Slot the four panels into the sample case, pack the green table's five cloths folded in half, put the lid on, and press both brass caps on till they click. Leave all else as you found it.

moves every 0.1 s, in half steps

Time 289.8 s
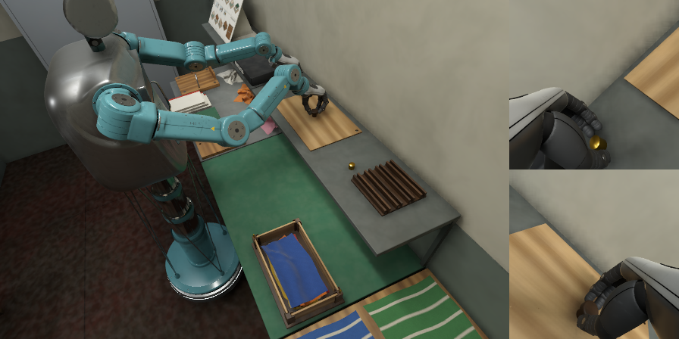C547 R535680485503600501593497536018t515530624i521563625m504563625e464644421 L519683547503600501407504464029t512474624i521430625m504430626e422639538

L498500505
L498500505
hold
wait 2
Lt501489500i500507500m500509499
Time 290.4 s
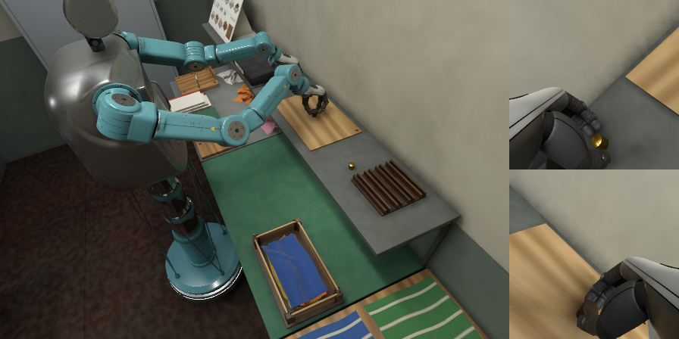C547 R535680485503600501593497536018t515530624i521563625m504563625e464644421 L519683548503600501407504464029t512474624i521430625m504430626e422639538

Lt501488500
Lt502488500i500508500
Lt502487499
Lt503483497m501505500
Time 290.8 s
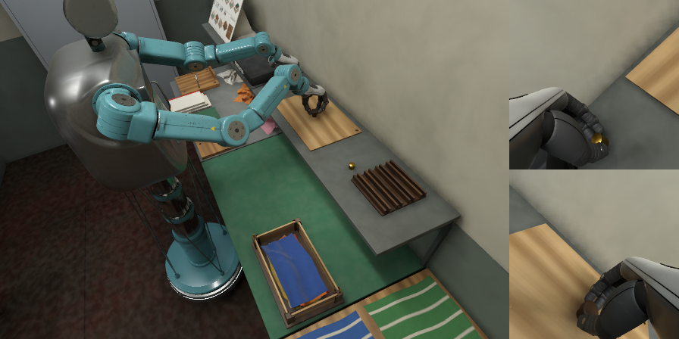C547 R535680485503600501593497536018t515530624i521563625m504563625e464644421 L519683548503600501407504464013t513465625i521437626m504437626e422639538

Lt504479494i500504499m501507499
Lt504478492i500506498m501510497
Lt503480493i499510497m501513495
Lt501482493i499513496m500514494
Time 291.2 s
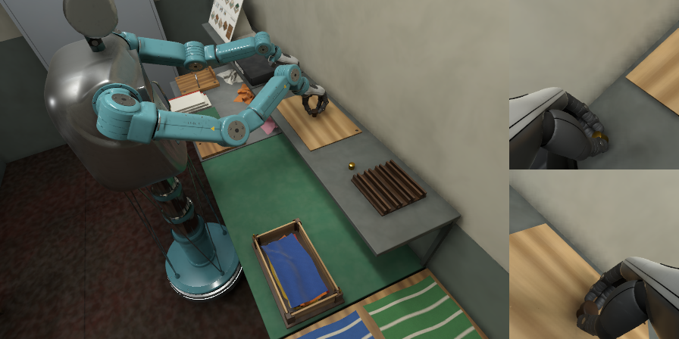C547 R535680485503600501593497536018t515530624i521563625m504563625e464644421 L519683548503600501407504464010t515460625i522436626m504435627e422639538

Lt500483494i498514495
hold
hold
R500498500 L500498500
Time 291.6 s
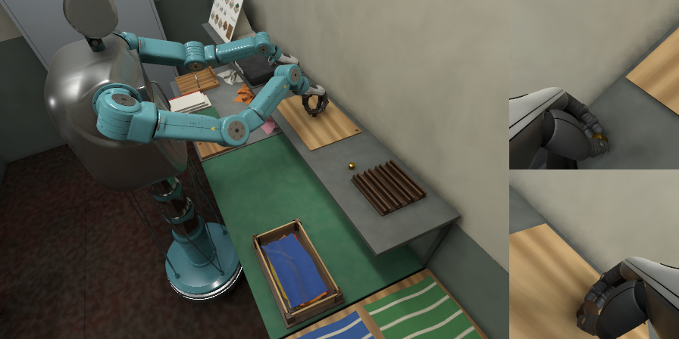C547 R535680485503600501593497536018t515530624i521563625m504563625e464644421 L519683548503600501407504464009t515462626i521438625m503438626e422639538

R500494500 L500494500
R500490500 L500488500
R500486500 L500484500
R500482500 L500480500
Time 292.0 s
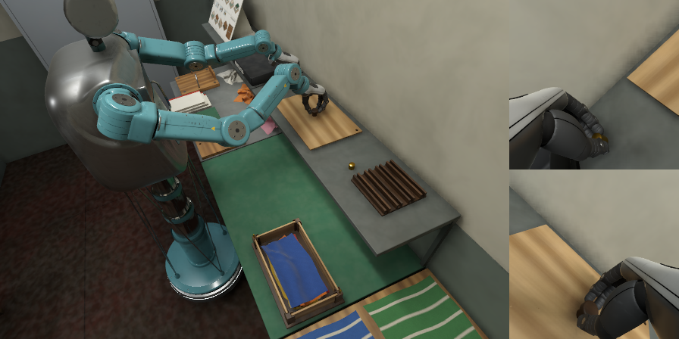C547 R535679485503600501593497536018t515530624i521563625m504563625e464643421 L519681548503600501407503464009t515463626i520438625m503438626e422638539

R500480500 L500476500
R501476502 L500474500
R500476500 L498474501
R498480501 L498476501
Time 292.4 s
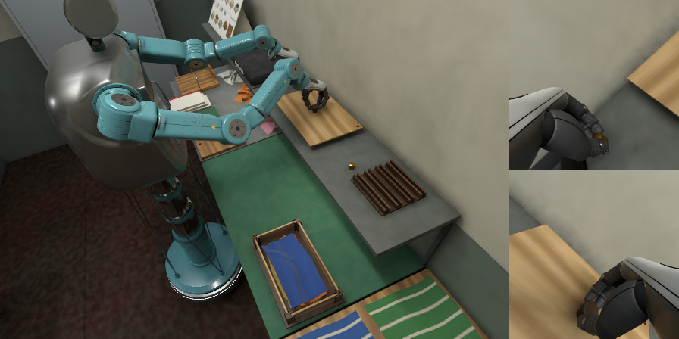C547 R535674485503600501593497536018t515530624i521563625m504563625e465642421 L519676548503600501407504464009t515463626i520438625m503438626e422637540

R498484501 L500480500
L500488500
R500494500
hold
